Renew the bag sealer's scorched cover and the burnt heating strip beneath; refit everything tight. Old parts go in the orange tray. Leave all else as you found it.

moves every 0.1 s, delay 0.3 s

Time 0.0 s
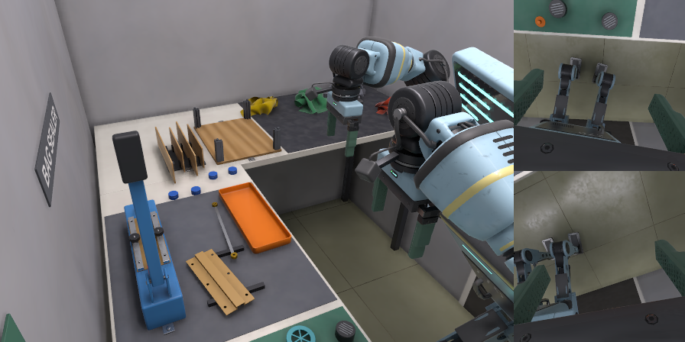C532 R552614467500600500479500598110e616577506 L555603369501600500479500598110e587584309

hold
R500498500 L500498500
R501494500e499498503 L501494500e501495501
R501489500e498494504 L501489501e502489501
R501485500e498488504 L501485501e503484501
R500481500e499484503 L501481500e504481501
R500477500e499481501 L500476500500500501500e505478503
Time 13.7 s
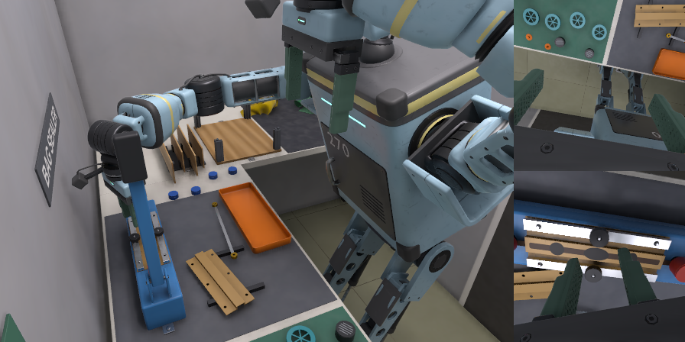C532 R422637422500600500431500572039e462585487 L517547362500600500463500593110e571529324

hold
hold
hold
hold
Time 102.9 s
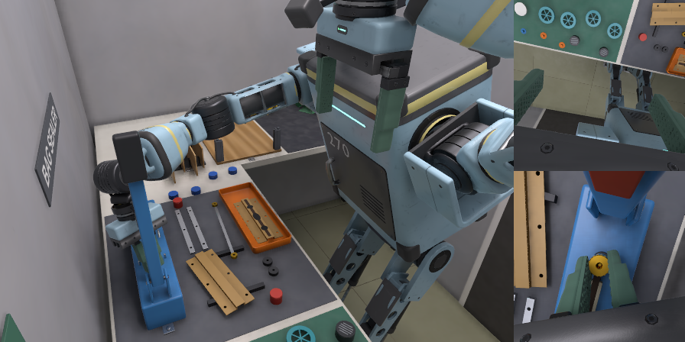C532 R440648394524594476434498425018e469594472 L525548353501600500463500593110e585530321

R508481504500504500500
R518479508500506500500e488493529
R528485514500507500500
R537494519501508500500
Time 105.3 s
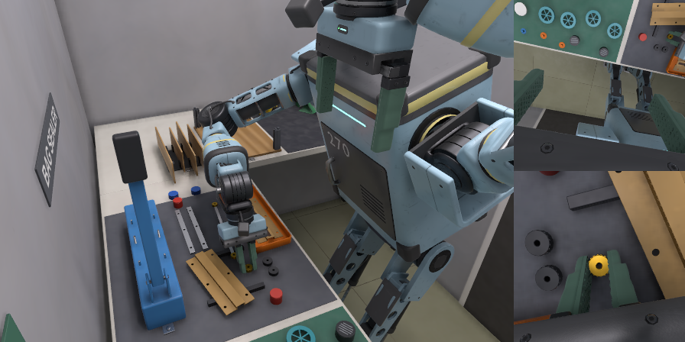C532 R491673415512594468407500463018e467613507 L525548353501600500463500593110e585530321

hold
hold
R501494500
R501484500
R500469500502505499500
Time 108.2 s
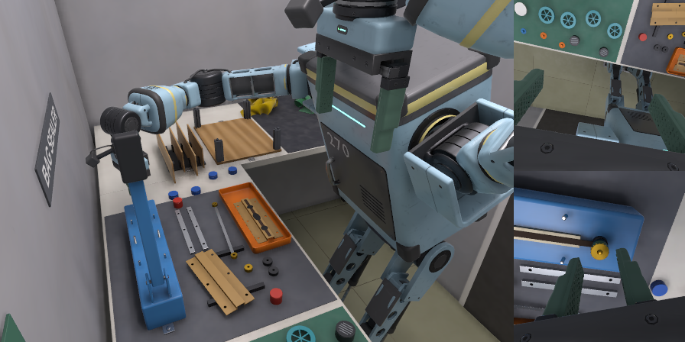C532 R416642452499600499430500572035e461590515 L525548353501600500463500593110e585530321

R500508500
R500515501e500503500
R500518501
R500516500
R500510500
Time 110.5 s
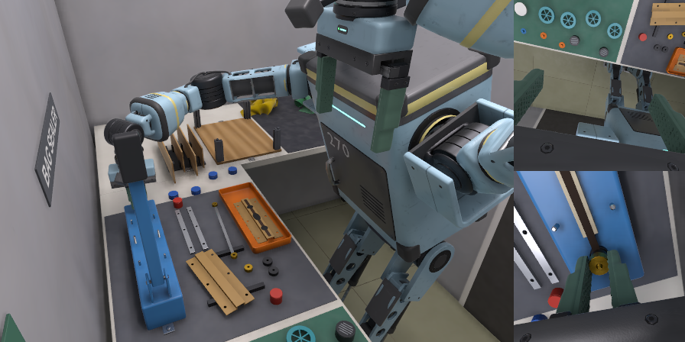C532 R416650452499600499407498463018e461591515 L525548353501600500463500593110e585530321

hold
hold
R500500500500501500510
R500500500500501500505
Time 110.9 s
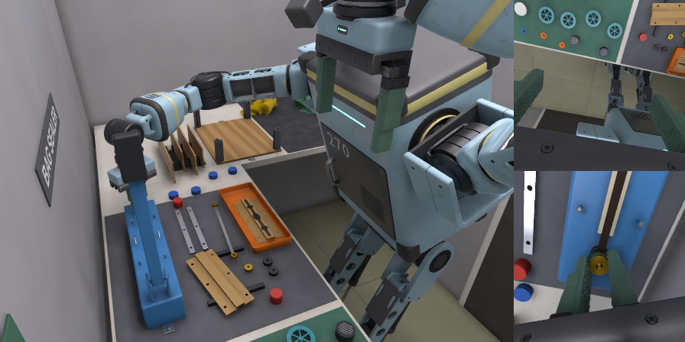C532 R416650452499600499435498424018e461591515 L525548353501600500463500593110e585530321

hold
hold
R500500499
R504500492500503500500e499496495
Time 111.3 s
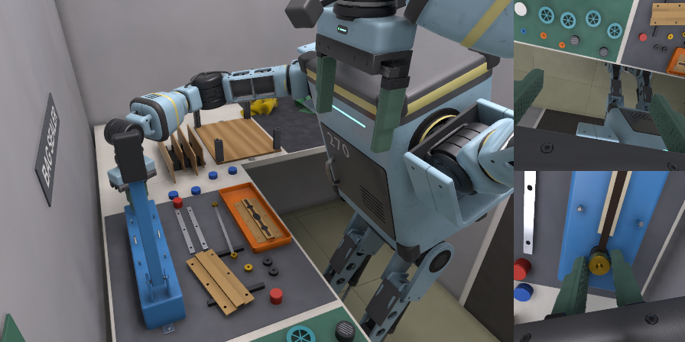C532 R416650452499600499434498424023e461591515 L525548353501600500463500593110e585530321

R506499488500507500500
R494499502500509500500
R483499517500509500500
R487499519500509500500
R501500509500509500500
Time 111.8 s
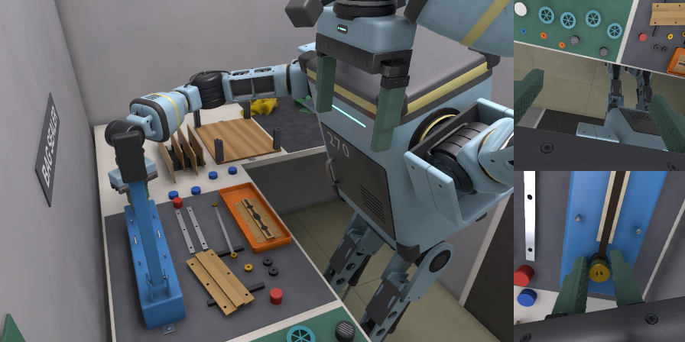C532 R417650450499600499430499428024e461590514 L525548353501600500463500593110e585530321

R514501491500509500500
R518500477500509501500
R512499478500506500500
R499500491500503500500
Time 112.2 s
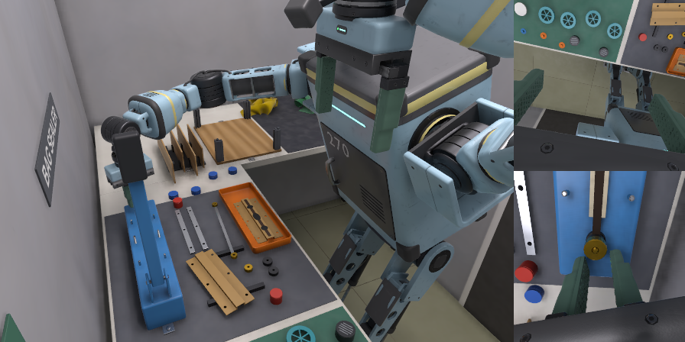C532 R414650456499600499421499438023e462591517 L525548353501600500463500593110e585530321

R486500510
R483501524
R489500524
R501501510500500500500
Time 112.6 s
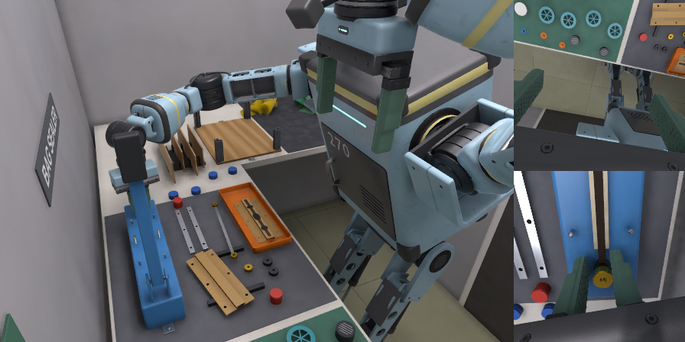C532 R418650449498600499416498447023e461591513 L526548353501600500463500593110e585530321

R513500489e499497499
R517499475
R511499476
R499499491
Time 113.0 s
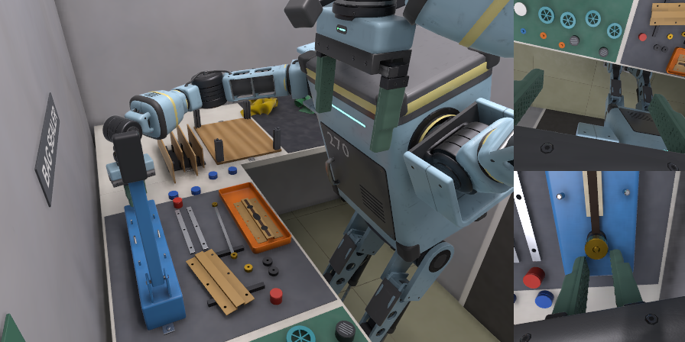C532 R414650456499600499415498447023e462591517 L525548353501600500463500593110e585530321

R487500511
R483501525
R489501523
R502501509
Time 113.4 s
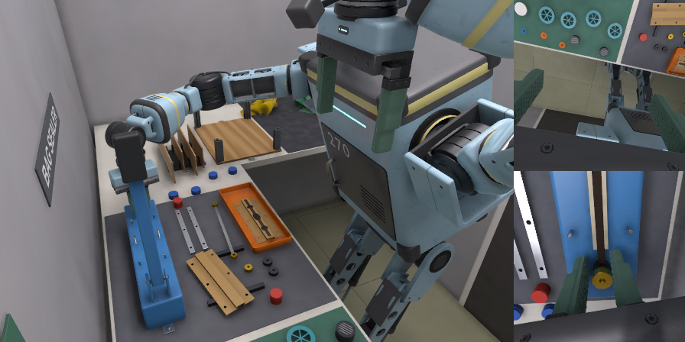C532 R418650449499600499415498447023e461591513 L526548353501600500463500593110e585530321

R513500489
R517499475
R511499476
R499500491
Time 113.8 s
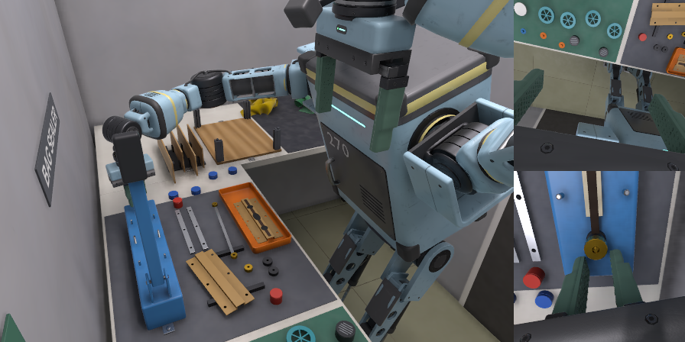C532 R414650456499600499415499447023e462591517 L525548353501600500463500593110e585530321

R487500511
R483501525e501496511
R489501523
R501500509
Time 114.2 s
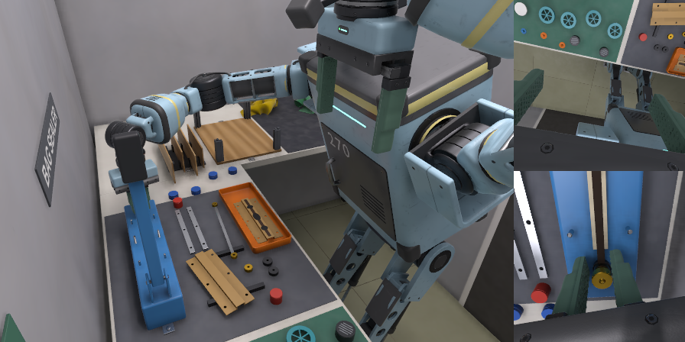C532 R417650449499600499415498447023e461592513 L526548353501600500463500593110e585530321

R513500489
R517499475
R511499477
R499499491
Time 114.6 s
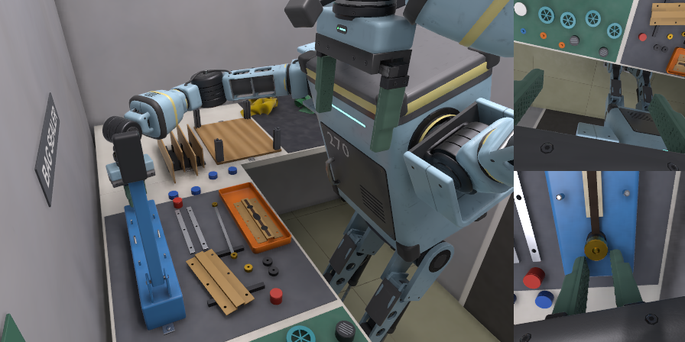C532 R414650456499600499415499447023e462591517 L525548353501600500463500593110e585530321

R487500511
R483501525
R489501524
R502501509
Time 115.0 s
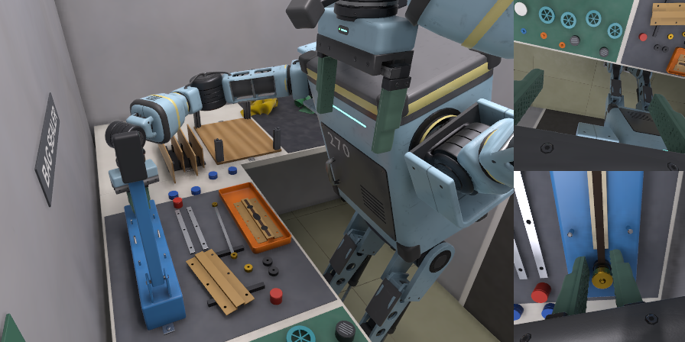C532 R418650449499600499415498447023e461591513 L526548353501600500463500593110e585530321

R513500489
R516499475e498498489
R512499476
R499499490
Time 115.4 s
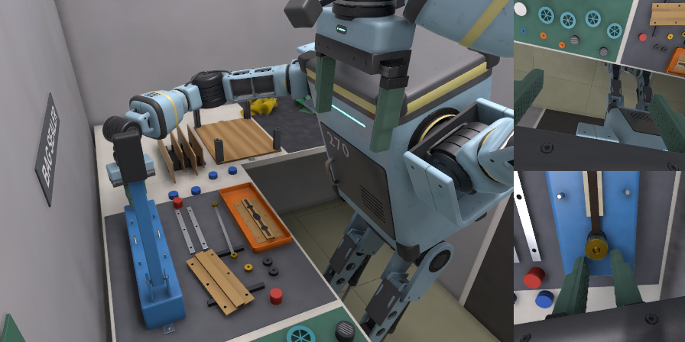C532 R414650456499600499415499447023e462591518 L525548353501600500463500593110e585530321

R486500511
R483501525
R489501523
R501500509
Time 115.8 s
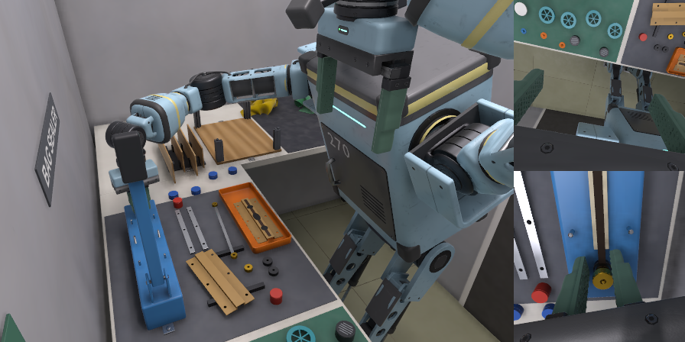C532 R418650449499600499415498447023e461591513 L526548353501600500463500593110e585530321

R513500489
R517499477
R509499486
R496499504
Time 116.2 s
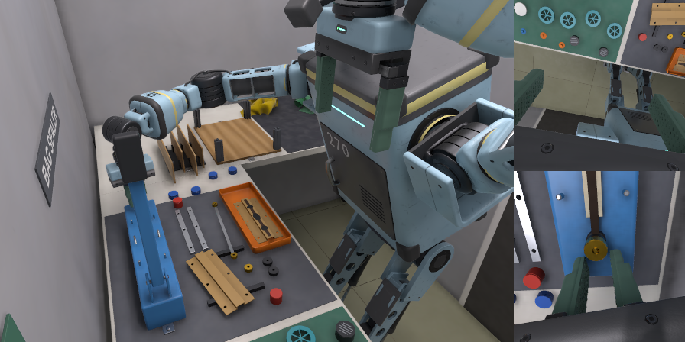C532 R414650456499600499415499447023e462591517 L525548353501600500463500593110e585530321

R492499508
hold
hold
hold
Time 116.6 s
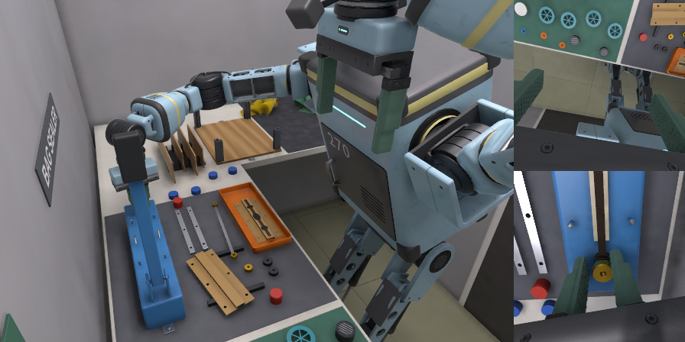C532 R417649452499600499415498447023e461591515 L526548353501600500463500593110e585530321

R500500500
hold
hold
R500501501
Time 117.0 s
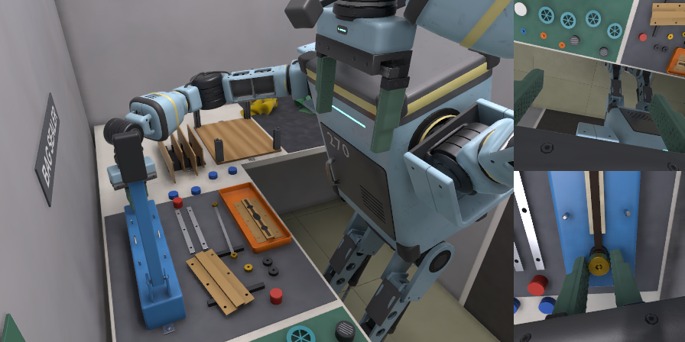C532 R416649452499600499415499447023e461591515 L525548353501600500463500593110e585530321

hold
hold
hold
R500500500500500500477
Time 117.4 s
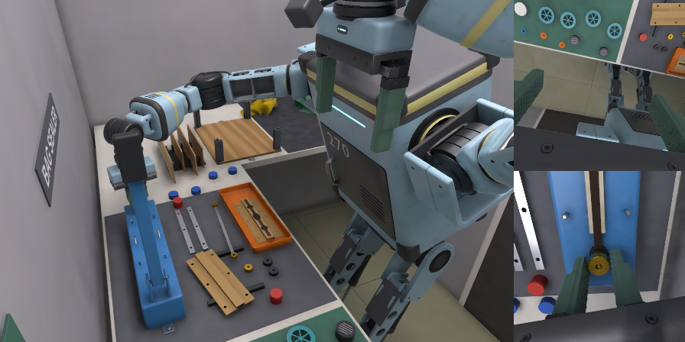C532 R416650452499600499415498447023e461591515 L525548353501600500463500593110e585530321

hold
hold
hold
hold
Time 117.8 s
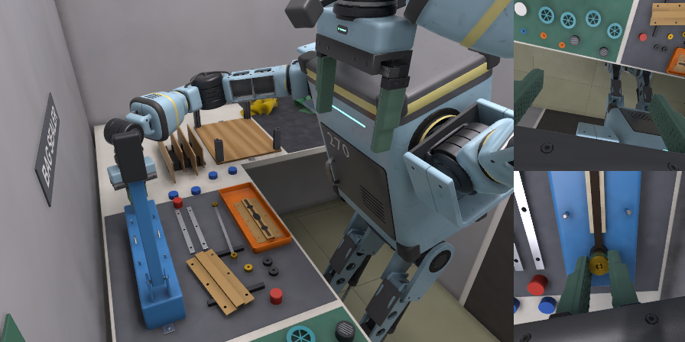C532 R416650453499600499415498447019e461591515 L525548353501600500463500593110e585530321

hold
hold
hold
R500499499
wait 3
R500498500500492500500
R500496500500484500500e499494501
R500497500500481500500
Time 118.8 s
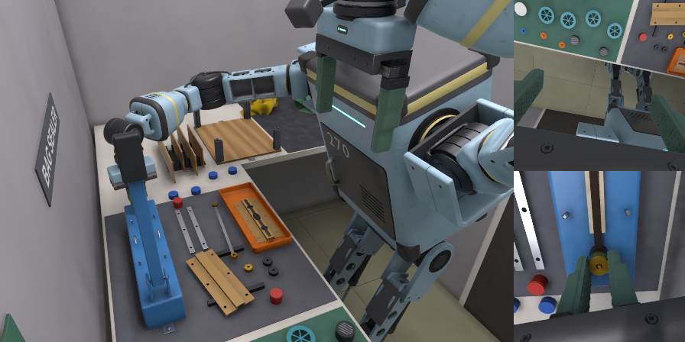C532 R416649452499600499415499447018e461591515 L525548353501600500463500593110e585530321

R500499500500483500500
R500499500500489500500
R500500500
hold
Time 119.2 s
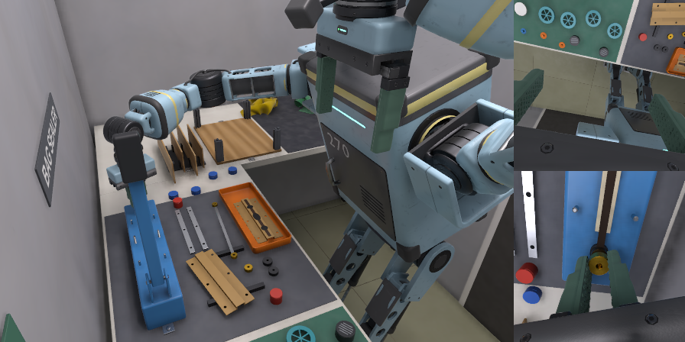C532 R416648452499600499430499429018e461590515 L525548353501600500463500593110e585530321

hold
R500493500
R501487501
R508482509500503500500
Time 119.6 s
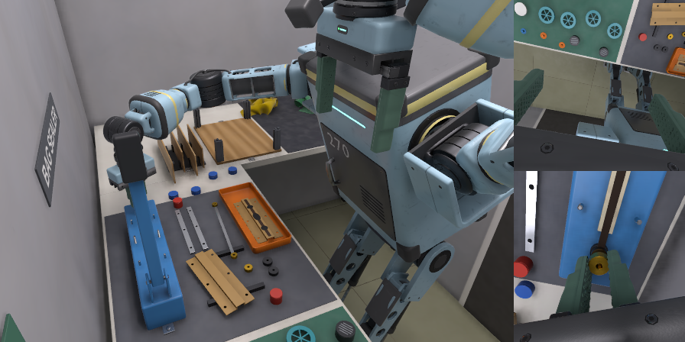C532 R416648452499600499434499425018e461590515 L525548353501600500463500593110e585530321

R516483518500505499500
R524491528500506499500
R532501536500506500500
R534505539500506500500e518499548
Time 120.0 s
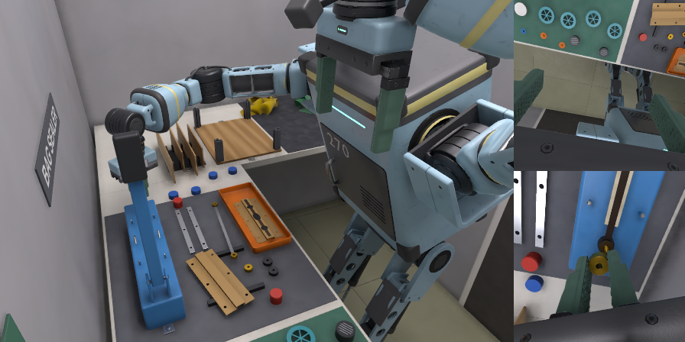C532 R417644454499600499433499426018e461588518 L525548353501600500463500593110e585530321

R534506539500506499500e520497546
R535510538500506499500
R534517537501507499500
R527524531500507499500
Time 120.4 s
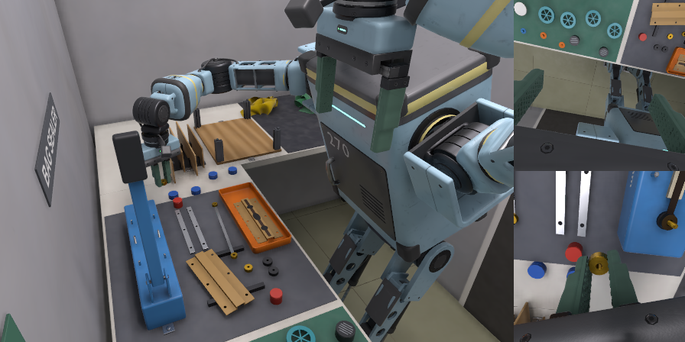C532 R432642471498600499426498433018e467587537 L525548353501600500463500593110e585530321

R522535525500507499500
R512540514501505500500
R504539504501504500500
R501535500500503500500
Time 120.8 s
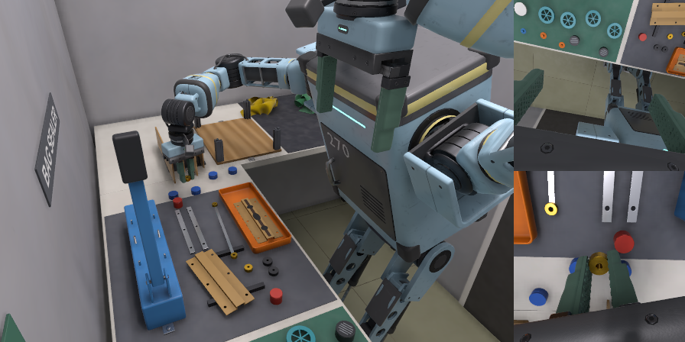C532 R445652486500600499419499441018e476589554 L525548353501600500463500593110e585530321

R500529500500502500500
R500520501e498504496
R500513500
hold
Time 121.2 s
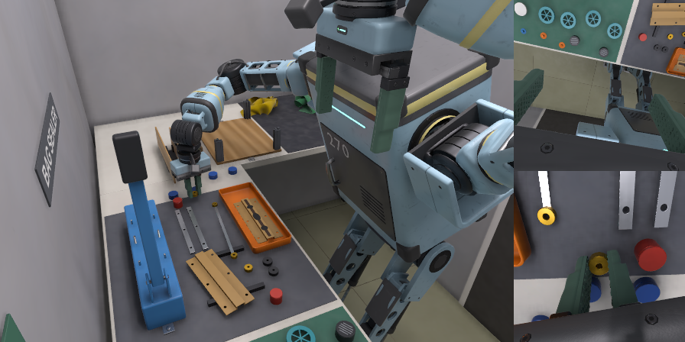C532 R447667488500600500416500446018e479594556 L525548353501600500463500593110e585530321

R501502500
hold
hold
R500501500500500500511
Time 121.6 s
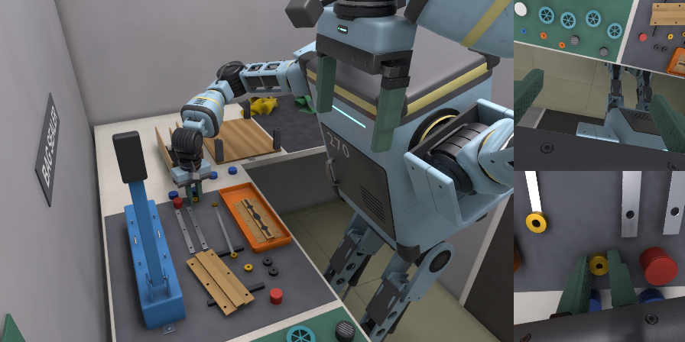C532 R447673488500600500415500447018e478596555 L525548353501600500463500593110e585530321

hold
R500500500
hold
hold
hold
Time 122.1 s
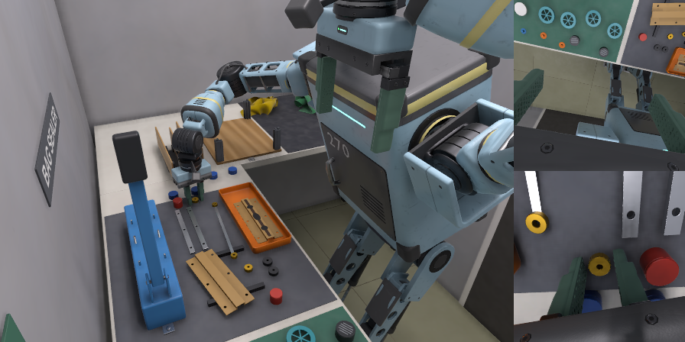C532 R447673488500600500415500447029e478596555 L525548353501600500463500593110e585530321

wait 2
R500493500
R500485500
R500472500500502500500
R499460499500503500503
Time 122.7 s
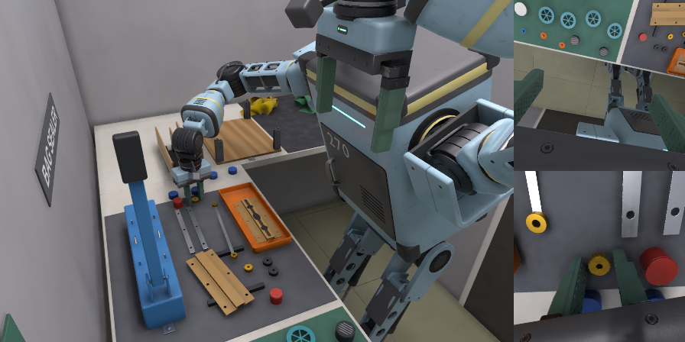C532 R447673488500600500415500447029e478596555 L525548353501600500463500593110e585530321

R495453495499503500500
R490452489499504500500
R481461479500504500500e484488480
R472472469500504500500e476490467
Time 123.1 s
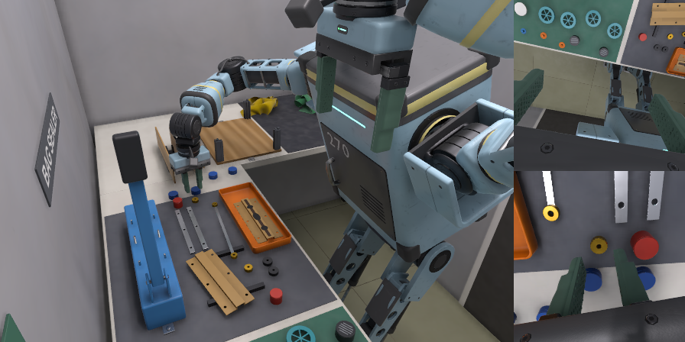C532 R447661488499600500414499448031e479592557 L525548353501600500463500593110e585530321

R468483463500504500500
R467490461500504500500
R465490460500504500500
R466493461500503500500
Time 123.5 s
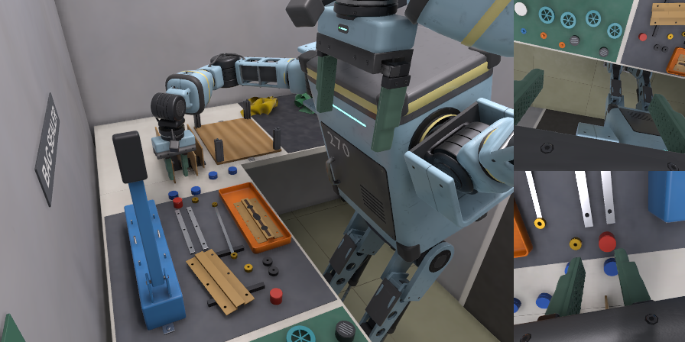C532 R437643477499600499411499454032e473587549 L525548353501600500463500593110e585530321

R467496464500503501500
R471500469500503501500
R482507480
R493512492499501501500
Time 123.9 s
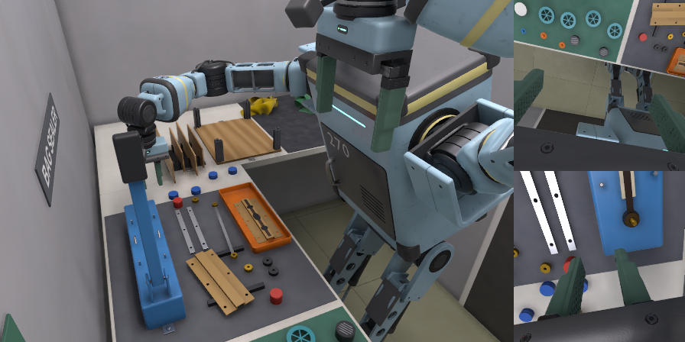C532 R422639460500600499409500459032e463586528 L525548353501600500463500593110e585530321

R498509499
R499503501500501501500
hold
hold
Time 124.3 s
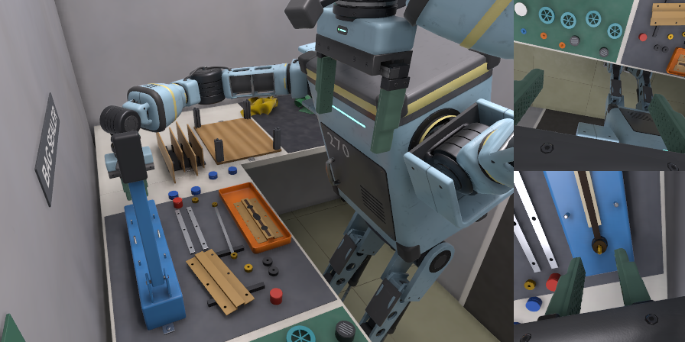C532 R416641452500600499408499462032e461588515 L525548353501600500463500593110e585530321

R500506500
R500512501
R501517501e500504499
R500520500
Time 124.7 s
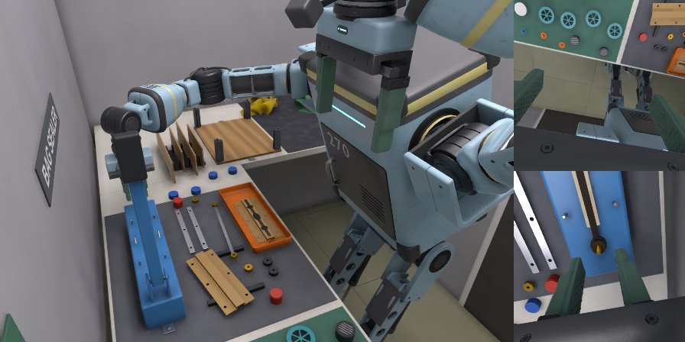C532 R416642452499600499407498462032e461588515 L525548353501600500463500593110e585530321

R500518499
R500514500
R500506501
hold
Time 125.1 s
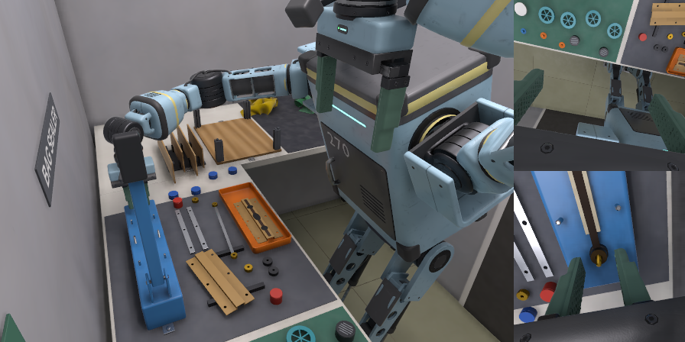C532 R416650452499600499407499462032e461590515 L525548353501600500463500593110e585530321

R500500500
R500500500500500499468
hold
R500500499500500500500
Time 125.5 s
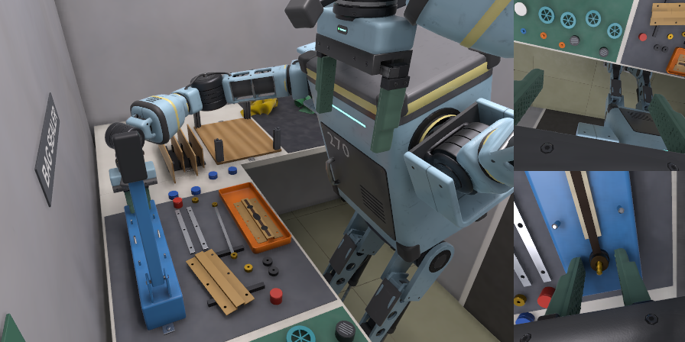C532 R416653453499600499407498462032e462592515 L525548353501600500463500593110e585530321

hold
R500500500
hold
hold
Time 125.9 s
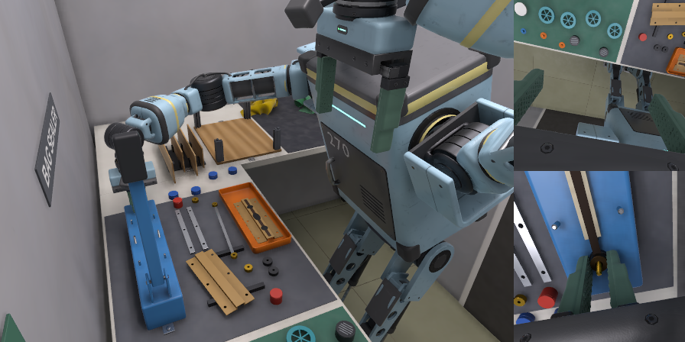C532 R416653452499600499407499462017e462592515 L525548353501600500463500593110e585530321

R500494500
R500487500
R500478500
R502474501
R512476509
R525484517500501500500
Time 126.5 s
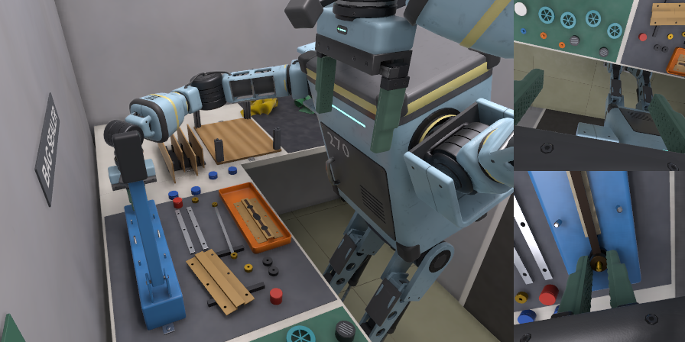C532 R416650452499600499407499462017e461591515 L525548353501600500463500593110e585530321

R534494524e509496539
R539502528e512498541
R542505529e515501541
R543506528500501499500e517502539
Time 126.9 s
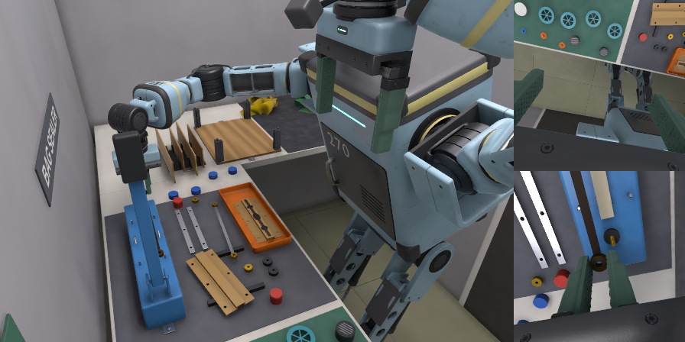C532 R420641455499600499407499463017e462587523 L525548353501600500463500593110e585530321

R542506528e518501536
R541506529e520500535
R542506529
R542506529501501499500
